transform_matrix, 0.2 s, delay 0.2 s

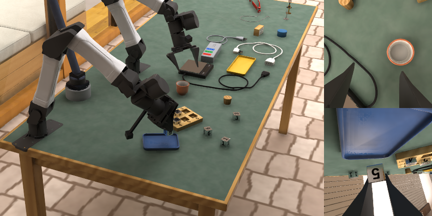R 471 -97 62, 36 69 -63, -88 47 0, 24. L 330 300 98, 42 -13 -90, -71 -67 -23, 75. Camera 1234 -1470 1047, -43 75 -50, 86 51 3
right matrix: -0.299 -0.882 0.363 0.471 -0.554 0.471 0.687 -0.097 -0.777 0.004 -0.629 0.062; gripper: 0.024
left matrix: 0.566 -0.708 0.423 0.330 -0.733 -0.666 -0.135 0.300 0.377 -0.234 -0.896 0.098; gripper: 0.075

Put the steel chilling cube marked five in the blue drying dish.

right matrix: -0.299 -0.880 0.370 0.470 -0.559 0.476 0.679 -0.100 -0.774 -0.004 -0.634 0.042; gripper: 0.014
